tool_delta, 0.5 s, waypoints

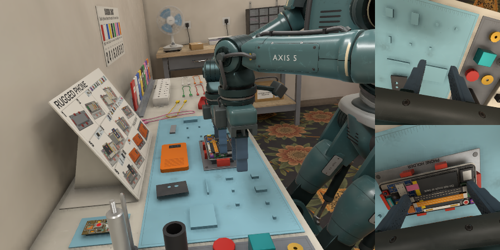R 64 361 804, 0 100 0, 4 0 -100, 98. L 78 284 535, 0 100 0, 3 0 -100, 40. Base. Camera 408, -3 35 94, 100 9 0

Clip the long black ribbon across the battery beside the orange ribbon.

R500500498499500501504 L500500500500500499500 B500500500
